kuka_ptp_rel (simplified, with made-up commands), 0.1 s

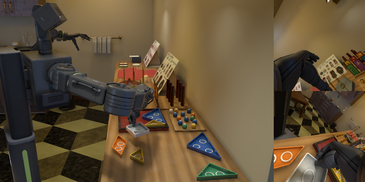R joints 80 79 -96 122 106 -56 -54, 368 -246 82, -1 -8 -100, 4 100 -8, 0, tips 12 35 105, 20 45 105, 6 45 105, -8 34 48, -18 34 44. L joints 141 114 -98 119 106 -57 -11, 397 430 398, 61 -22 -76, -72 26 -64, 81, tips 13 10 103, 18 -89 104, 3 -90 105, -11 -90 102, -24 -88 86. Torso joints 690. Base. Camera -204 -1169 606, 51 80 -31, 84 -54 0

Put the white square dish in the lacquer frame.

R: PTP_REL {A1 0.14, A2 -5.78, A3 0.55, A4 -3.92, A5 0.79, A6 -1.21, A7 -0.99}
L: PTP_REL {A1 0.02, A2 0.04, A3 0.07, A4 0.05, A5 0.01, A6 -0.07, A7 0.03}
